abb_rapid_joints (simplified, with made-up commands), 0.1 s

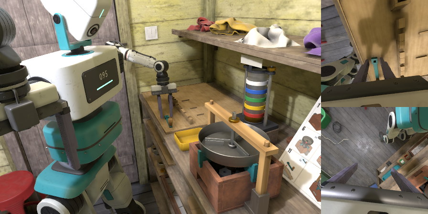R joints 43 111 -9 125 -55 108 -129, 240 -400 1137, 0 0 -100, 34 94 0, 128. L joints 86 122 -105 132 89 -68 -55, 212 433 869, 9 -18 -98, 89 46 0, 42. Torso joints 375. Base. Camera 557 -632 1403, -30 87 -40, 95 30 -7
T_ROB_R: MoveAbsJ [42.7,111.2,-9.0,125.1,-55.2,107.9,-129.1], v10, fine, tool0;
T_ROB_R: g_MoveTo 128.0;
T_ROB_L: MoveAbsJ [85.8,122.1,-105.1,131.7,88.9,-67.8,-54.7], v10, fine, tool0;
T_ROB_L: g_MoveTo 41.9;
Set_torso [375.1];
Set_base [0.0,0.0,0.0];

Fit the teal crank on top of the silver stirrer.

T_ROB_R: MoveAbsJ [42.8,111.1,-9.2,125.2,-55.3,107.8,-129.0], v10, fine, tool0;
T_ROB_L: MoveAbsJ [86.5,122.1,-105.8,131.6,88.5,-67.9,-54.7], v30, fine, tool0;
